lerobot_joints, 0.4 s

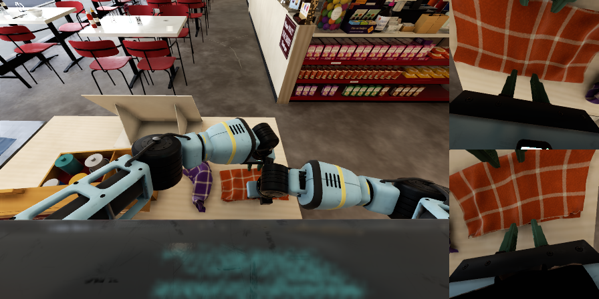R joints 61 37 -84 119 41 -86 79, 354 -127 36, 22 1 -98, 4 -100 0, 29. L joints 79 -14 -96 50 -111 74 68, 470 -123 42, 10 0 -100, 1 100 0, 29. Torso joints 504. Base. Head 0 52. Camera 106 0 623, 62 0 -78, 0 -100 0
{"right_j1.pos": 60.6, "right_j2.pos": 37.0, "right_j3.pos": -84.4, "right_j4.pos": 118.6, "right_j5.pos": 40.6, "right_j6.pos": -85.6, "right_j7.pos": 78.9, "right_grip.pos": 26, "left_j1.pos": 79.4, "left_j2.pos": -14.4, "left_j3.pos": -96.0, "left_j4.pos": 49.8, "left_j5.pos": -111.2, "left_j6.pos": 74.1, "left_j7.pos": 68.0, "left_grip.pos": 26, "t1.pos": 504.5, "forward.pos": 0.0, "left.pos": 0.0, "turn_left.pos": 0.0, "pan.pos": -0.1, "tilt.pos": 51.5}

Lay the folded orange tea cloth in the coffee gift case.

{"right_j1.pos": 59.7, "right_j2.pos": 36.7, "right_j3.pos": -85.1, "right_j4.pos": 116.7, "right_j5.pos": 39.1, "right_j6.pos": -83.6, "right_j7.pos": 77.6, "right_grip.pos": 26, "left_j1.pos": 77.6, "left_j2.pos": -16.0, "left_j3.pos": -97.0, "left_j4.pos": 46.1, "left_j5.pos": -112.0, "left_j6.pos": 71.9, "left_j7.pos": 66.8, "left_grip.pos": 26, "t1.pos": 504.5, "forward.pos": 0.0, "left.pos": 0.2, "turn_left.pos": 0.0, "pan.pos": -0.3, "tilt.pos": 51.5}
